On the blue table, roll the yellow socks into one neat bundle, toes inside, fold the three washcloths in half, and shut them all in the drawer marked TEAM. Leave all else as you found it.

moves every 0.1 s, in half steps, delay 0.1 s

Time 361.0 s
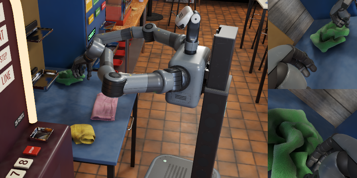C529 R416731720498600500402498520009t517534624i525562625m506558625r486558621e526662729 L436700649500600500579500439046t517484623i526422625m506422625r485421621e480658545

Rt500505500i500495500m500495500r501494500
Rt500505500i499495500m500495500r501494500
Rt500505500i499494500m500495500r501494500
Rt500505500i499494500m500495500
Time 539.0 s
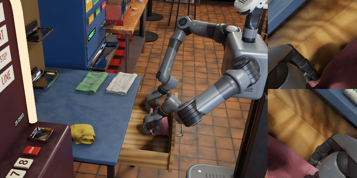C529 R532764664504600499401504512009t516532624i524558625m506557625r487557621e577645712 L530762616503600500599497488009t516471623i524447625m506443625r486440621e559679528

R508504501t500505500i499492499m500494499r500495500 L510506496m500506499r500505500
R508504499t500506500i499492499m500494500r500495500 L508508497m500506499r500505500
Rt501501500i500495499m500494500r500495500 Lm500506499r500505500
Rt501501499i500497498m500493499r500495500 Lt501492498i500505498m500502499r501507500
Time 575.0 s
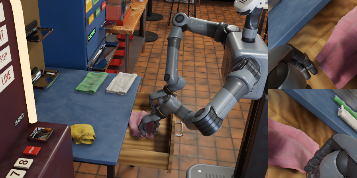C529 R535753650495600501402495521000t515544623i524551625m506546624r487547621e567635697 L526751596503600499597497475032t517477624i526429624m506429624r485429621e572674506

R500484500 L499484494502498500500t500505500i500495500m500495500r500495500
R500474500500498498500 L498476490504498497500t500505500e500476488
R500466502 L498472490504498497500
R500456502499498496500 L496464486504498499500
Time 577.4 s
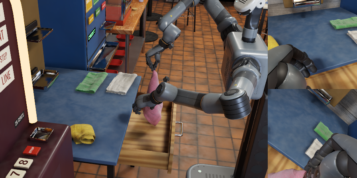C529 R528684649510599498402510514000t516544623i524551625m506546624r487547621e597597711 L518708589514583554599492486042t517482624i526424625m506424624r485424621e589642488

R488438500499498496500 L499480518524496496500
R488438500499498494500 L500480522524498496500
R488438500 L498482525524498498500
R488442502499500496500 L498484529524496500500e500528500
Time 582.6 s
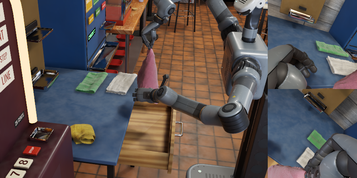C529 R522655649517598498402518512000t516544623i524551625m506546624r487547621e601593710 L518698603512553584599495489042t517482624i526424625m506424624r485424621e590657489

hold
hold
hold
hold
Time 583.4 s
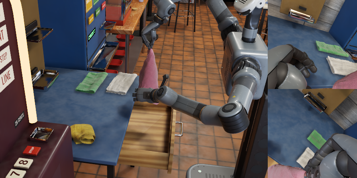C529 R522655649517598498402517512000t516544623i524551625m506546624r487547621e601593710 L518698603512553584599495489042t517482624i526424625m506424624r485424621e590657489

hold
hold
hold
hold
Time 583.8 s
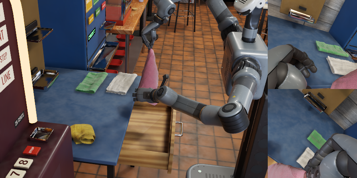C529 R522655649517598498402517512000t516544623i524551625m506546624r487547621e601593710 L518698603512553584599495489042t517482624i526424625m506424624r485424621e590657489

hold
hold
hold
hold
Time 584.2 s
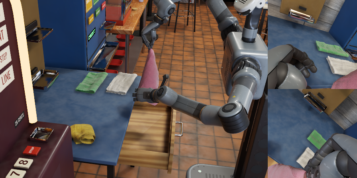C529 R522655649517598498402517512000t516544623i524551625m506546624r487547621e601593710 L518698603512553584599495489042t517482624i526424625m506424624r485424621e590657489

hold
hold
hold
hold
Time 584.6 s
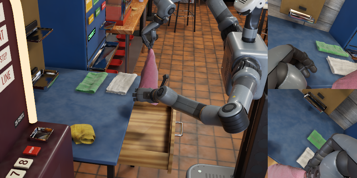C529 R522655649517598498402518512000t516544623i524551625m506546624r487547621e601593710 L518698603512553584599495489042t517482624i526424625m506424624r485424621e590657489

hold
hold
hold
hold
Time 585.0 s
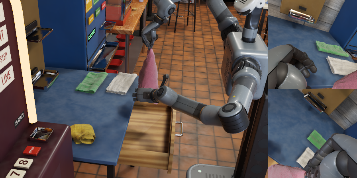C529 R522655649517598498402518512000t516544623i524551625m506546624r487547621e601593710 L518698603512553584599495489042t517482624i526424625m506424624r485424621e590657489

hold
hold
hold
R500500502500504500500
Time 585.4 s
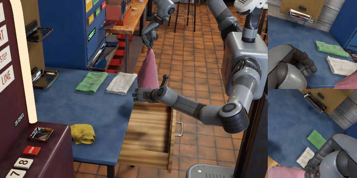C529 R522655649517598498402518512000t516544623i524551625m506546624r487547621e601593710 L518698603512553584599495489042t517482624i526424625m506424624r485424621e590657489

R500498502500508498500
R500498500499514496500
R500498500497518496500
R500498500497524494500
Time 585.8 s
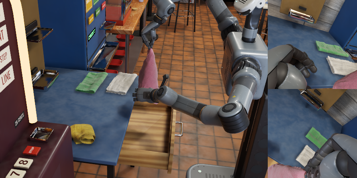C529 R522655649519598496404519519000t516544623i524551625m506546624r487547621e601593709 L518697603512553584599495489042t517482624i526424625m506424624r485424621e590657489

R500498502497528494500
R500498500497532494500
R500498500497534492500
R500496502497534492500e493488479
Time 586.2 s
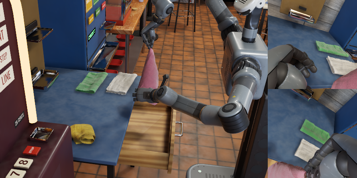C529 R522654649522597489411524539000t516544623i524551625m506546624r487547621e599591707 L518698603512553584599495489042t517482624i526424625m506424624r485424621e590657489

R500496502497534492500
R500498502497534492500
R500498502497534494500
R500498502497534494500
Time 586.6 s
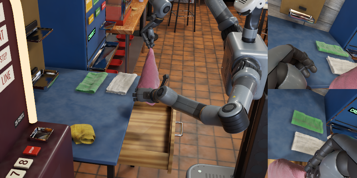C529 R522654649523595481426530560000t515544623i524551625m506547625r487547621e597589703 L518697603512553584599495489042t517482624i526424625m506424624r485424621e590657489

R500498502495534497500
R500498502493534497500
R502498502493534497500
R502498502495534497500e498492488
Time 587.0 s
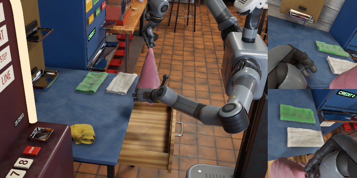C529 R522653649519594471447535577000t515544623i524551625m506547625r487547621e595589701 L518698603512553584599495489042t517482624i526424625m506424624r485424621e590657489

R502498502495536497500
R500496502495536497500
R500498502495534497500
R502498502495534497500
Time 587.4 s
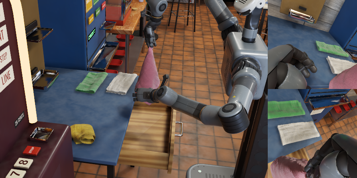C529 R522653649513592464468538586000t515544623i524551625m506547625r487547621e595588699 L518698603512553584599495489042t517482624i526424625m506424624r485424621e590657489

R502498502496534499500
R502498502496534499500
R502498500498534500500
R504498499498536500500e502490489
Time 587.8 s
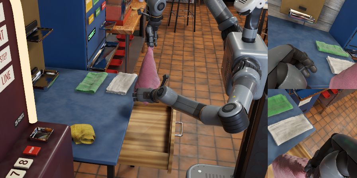C529 R522652649503591459494541591000t515545623i524550625m506547625r487547621e594588698 L518698603512553584599495489042t517482624i526424625m506424624r485424621e590657489

R504496499498536500500
R504496499498534500500
R502496502498534500500
R502498502498536500500
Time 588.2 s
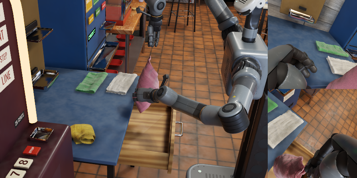C529 R523652649493591458515542589000t516545622i524550625m506547625r487547621e595586696 L518697603512553584599495489042t517482624i526424625m506424624r485424621e590657489

R502498500498536500500
R502498498498534500500t501497501i500499500m500502500r500502500
R502498498498534500500i500501500m500504500r500504500e492508503
R504498499500534500500t501497501
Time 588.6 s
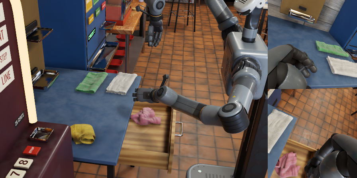C529 R523651649480590461541544580000t516543623i524552625m506549625r487549621e594586696 L518698603512553584599495489042t517482624i526424625m506424624r485424621e590657489

R502498502500536500500t501507498i500495498m500500499
R502496498500536500500t502513495i499491496m500498498
R504496497500534500500t501508497i499493497m500499499
R502498498500532500500t501501499i500497499m500501500
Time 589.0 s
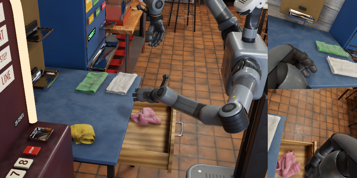C529 R523650649470590468561544567000t516545623i524553625m506550624r487551621e593586695 L518698603512553584599495489042t517482624i526424625m506424624r485424621e590657489

R502498500498530500500t500499499i500498499
R502498500498526500500
R502498500500520500500
R500498498500516500500
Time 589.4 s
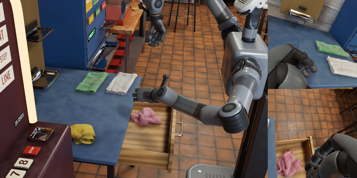C529 R523650649465590474572544553000t516543622i524553625m506550624r487551621e593586694 L518698604512553584599495489042t517482624i526424625m506424624r485424621e590657489

R500498498500512500500
Rm500501501
hold
hold
R500506502500494500500t500498500i500501500m500503501r500502500 L502500500498500498500
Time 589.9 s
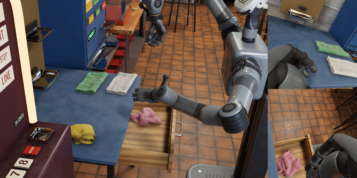C529 R523650649463590476575544549000t516543622i524553625m506551624r487551621e593586694 L518698603512553584599495489042t517482624i526424625m506424624r485424621e590657489

R501514504500486500500t500488501i501511501m500513501r499511501 L502502500496500499500
R501522506500478500500t500478501i502520501m500518501r499516500e501502504 L500502502492502499500
R501526506500472500500t500477501i502522500m500518500r498518500 L502504502490502500500
R501532508500468500500m500514499r499512499 L502502502490502500500
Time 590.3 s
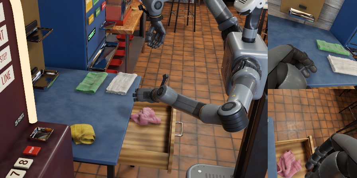C529 R523653650466590472569544558020t516528623i525566626m506564625r486563622e593587695 L518698604513556582599494489042t517482624i526424625m506424624r485424621e588654489

R502536510500464500500t500493500i501507499m500509499r499510499 L502504500488502500500
R502536510500464500500i500502500 L502506500486502500500
R502536510500464500500r500503500 L504506501488500500500
R504536510500462500500i500499500 L504506501488502500500
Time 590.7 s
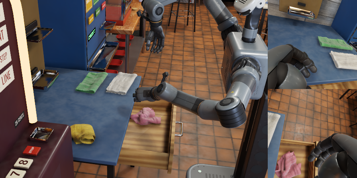C529 R524661651475590464551544574042t516518623i526576625m506576625r485575621e593590699 L519700603514563576599492488042t517482624i526424625m506424624r485424621e586652490

R504536510500462500500t501501500m500499500 L504508499488502500500
R502536510502464500500e500508510 L504508501486502500500
R502538510502464500500e499506508 L505508503486502498500
R504536510502462500500 L505508503486502498500
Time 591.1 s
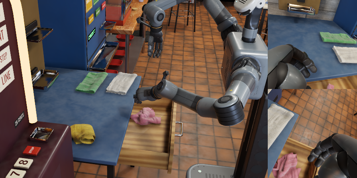C529 R524668653485590459531544584041t517518623i526576625m506575624r485575621e592592701 L520702603515570570599491487042t517482624i526424625m506424624r485424621e585650491

R504536512502462500500 L505510503484502501500
R504536512502464500500 L507512505484504501500
R504534512502464500500 L507512507486504498500
R504536512502464500500 L507512507486504498500
